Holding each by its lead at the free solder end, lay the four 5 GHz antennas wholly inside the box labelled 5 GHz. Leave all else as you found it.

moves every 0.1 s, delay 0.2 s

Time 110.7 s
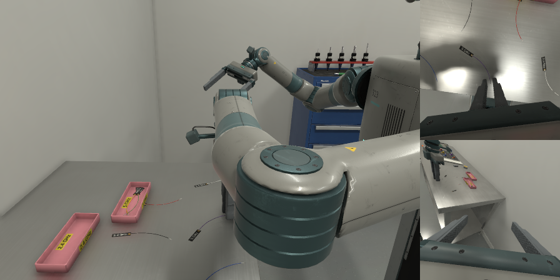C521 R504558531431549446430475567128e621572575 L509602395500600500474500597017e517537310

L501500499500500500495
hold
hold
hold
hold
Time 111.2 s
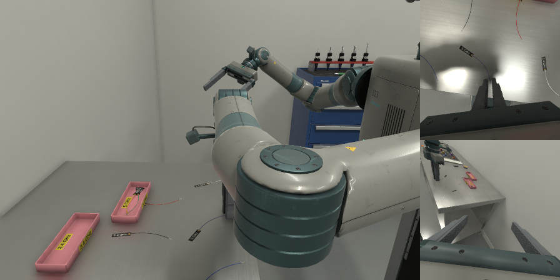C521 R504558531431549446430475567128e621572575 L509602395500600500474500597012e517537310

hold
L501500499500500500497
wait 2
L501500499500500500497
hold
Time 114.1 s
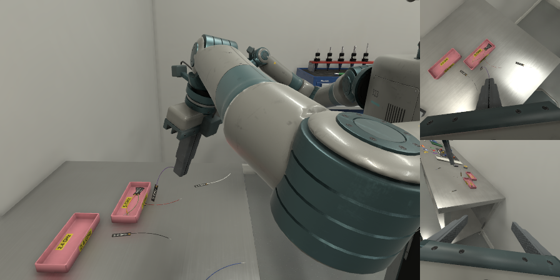C521 R504558531431549446430475567128e621572575 L479571392473593525567500575000e525524297

L462501505501529505500
L462501504502529506500
L462500504502529507500
L463500505502528508500
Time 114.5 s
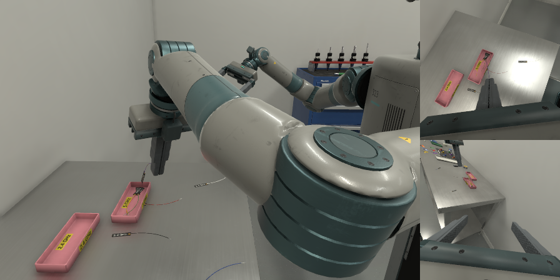C521 R504558531431549446430475567128e621572575 L466572394479592534588503547000e523528300

L465500504502527509500
L468500504503524508500
L475500503503519507500
L483500502502513505500
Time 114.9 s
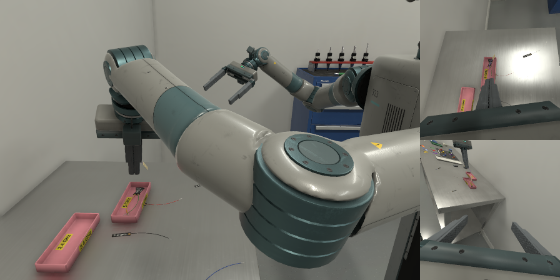C521 R504558531431549446430475567128e621572575 L453572396484589542598510516000e519532306

hold
L497498499
L500499499
hold
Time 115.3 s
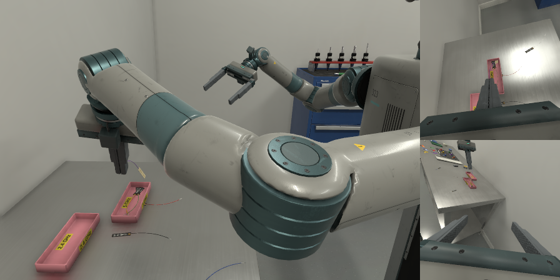C521 R504558531431549446430475567128e621572575 L447572397487587547599514501000e517534310

hold
hold
hold
hold
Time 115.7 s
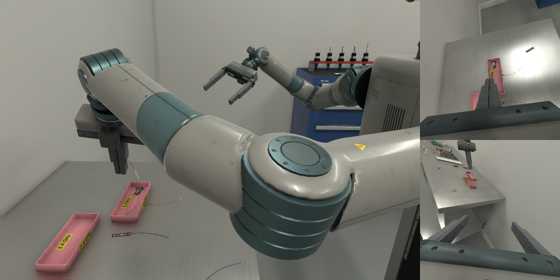C521 R504558531431549446430475567128e621572575 L446572397486587546599515501000e517534310

hold
hold
hold
hold
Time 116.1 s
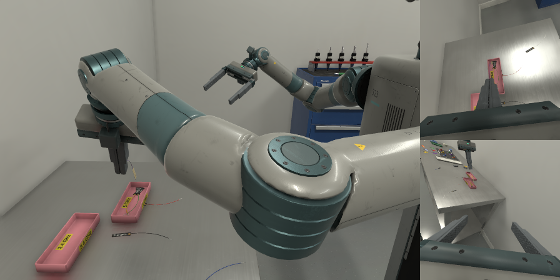C521 R504558531431549446430475567128e621572575 L447573397486587546599515501000e517534310

hold
hold
L501503499
L500508500
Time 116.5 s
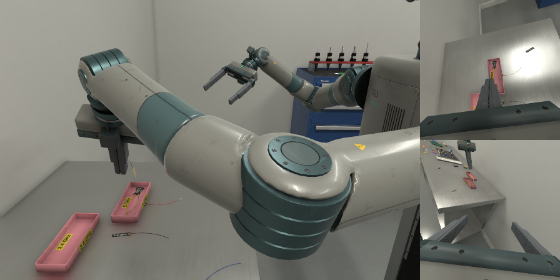C521 R504558531431549446430475567128e621572575 L446573397486587546599515501000e517534310

L499517502
L498523503
L498528501498500500500
L500529498496502500500
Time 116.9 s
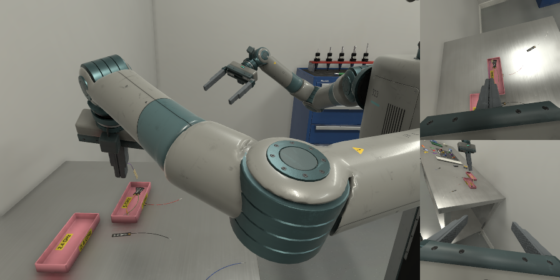C521 R504558531431549446430475567128e621572575 L446575398486587546599515501000e517536310

L502526493491506500500
L504524489488510500500
L505522488485513499500
L506523489484514498500
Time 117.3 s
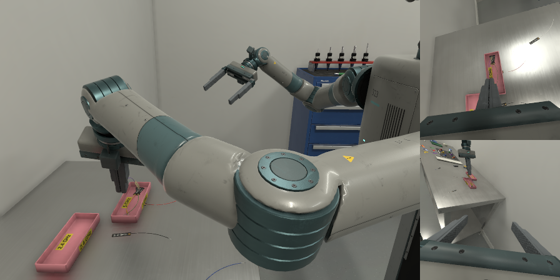C521 R504558531431549446430475567128e621572575 L446586397488590541599515497000e516539312

L506523492484514497500
L505522494485514497500
L504517496488512497500
L503513497491509498500
